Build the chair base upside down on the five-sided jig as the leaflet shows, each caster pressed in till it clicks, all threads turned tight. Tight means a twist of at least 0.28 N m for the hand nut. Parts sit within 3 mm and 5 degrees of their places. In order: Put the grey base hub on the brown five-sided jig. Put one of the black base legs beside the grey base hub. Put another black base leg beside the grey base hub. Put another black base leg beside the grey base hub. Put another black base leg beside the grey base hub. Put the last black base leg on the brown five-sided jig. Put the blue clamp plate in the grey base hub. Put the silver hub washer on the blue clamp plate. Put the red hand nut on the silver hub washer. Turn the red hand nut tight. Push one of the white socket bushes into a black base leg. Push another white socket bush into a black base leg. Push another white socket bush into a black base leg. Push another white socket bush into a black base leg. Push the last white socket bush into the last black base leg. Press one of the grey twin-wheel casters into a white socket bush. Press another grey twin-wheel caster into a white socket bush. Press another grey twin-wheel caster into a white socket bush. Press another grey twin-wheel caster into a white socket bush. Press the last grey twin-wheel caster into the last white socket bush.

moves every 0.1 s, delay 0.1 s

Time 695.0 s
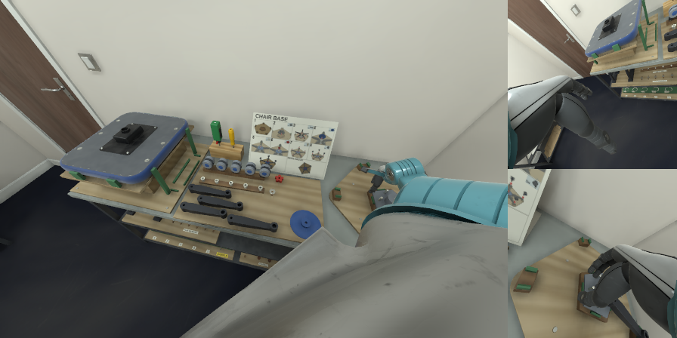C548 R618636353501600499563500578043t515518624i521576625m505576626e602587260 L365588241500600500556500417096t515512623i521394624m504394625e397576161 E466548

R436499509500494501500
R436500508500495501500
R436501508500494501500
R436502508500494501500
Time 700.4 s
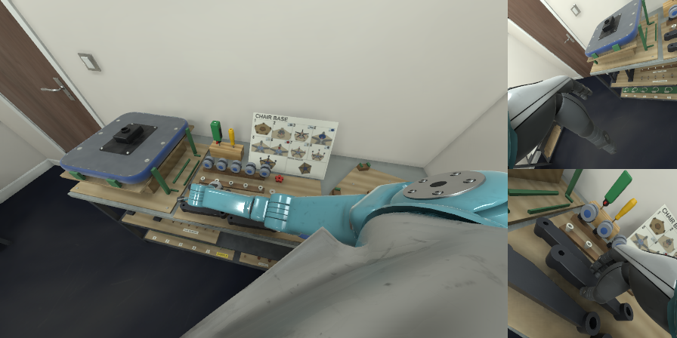C548 R457659351500600500519500598026t515527624i521569626m504568625e520595300 L365588241500600500556500417096t515512623i521394624m504394625e397576161 E466548

R539481499500476500500
R549486498500470500500e580502515
R551489497500467500500e583491516
R552491497500465500500e581480515
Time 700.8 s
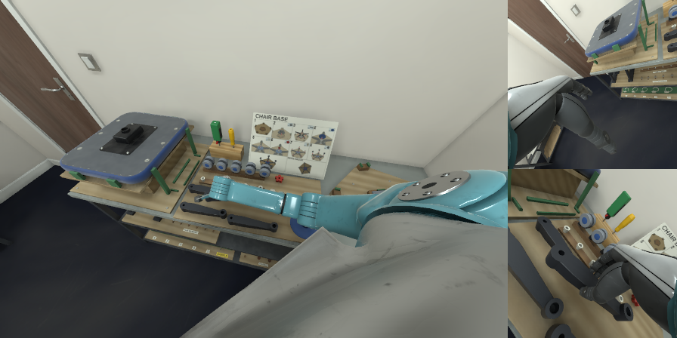C548 R472650351500600500487500599026t515527624i521569626m504568625e546598304 L365588241500600500556500417096t515512623i521394624m504394625e397576161 E466548

R552493497499465500500e577469514
R553494497499465500500e571458513
R553495497499466500500e563450513
R553496498499466500500t501526491i500482494
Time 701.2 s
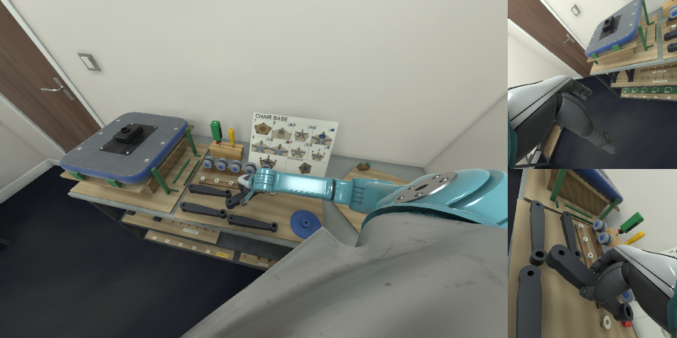C548 R491647350500600500445500584026t515527624i521569626m504568625e578586310 L365588241500600500556500417096t515512623i521394624m504394625e397576161 E466548

R551496498499467500500
R544496499500472501500
R536497501500477501500
R532498501500480500500
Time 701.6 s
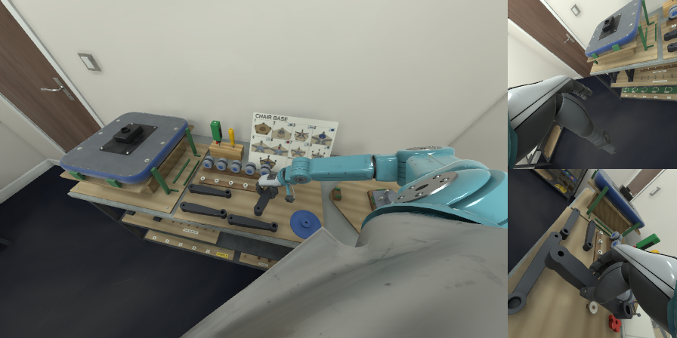C548 R515645347501600500410501544026t514527624i522568625m504568625e596564314 L365588241500600500556500417096t515512623i521394624m504394625e397576161 E466548

R531498501500481500500
R531498500500481500500
R531498500500481500500
R532499499500479500500
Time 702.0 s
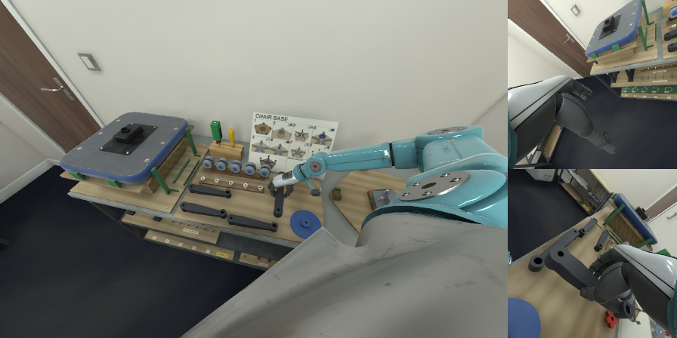C548 R527645347501600500402501520026t514527624i522568625m504568625e601554315 L365588241500600500556500417096t515512623i521394624m504394625e397576161 E466548

R539499498500474500500
R548499498500468500500
R551498498499466501500
R552499497499466501500
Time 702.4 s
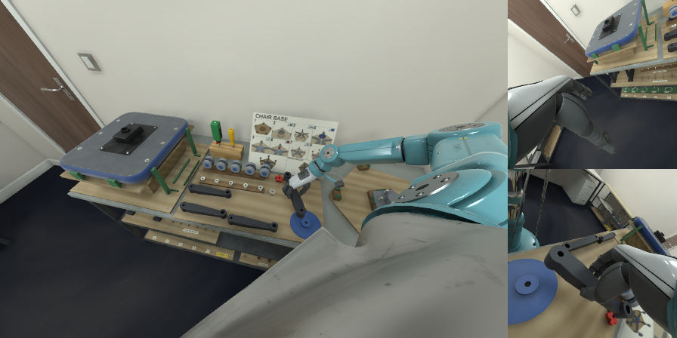C548 R545644347501600500402501480026t514527624i522568625m504568625e603551313 L365588241500600500556500417096t515512623i521394624m504394625e397576161 E466548

R552500497500465500500
R552500497500465499500
R552501497500465499500
R553502497500466499500t504526491
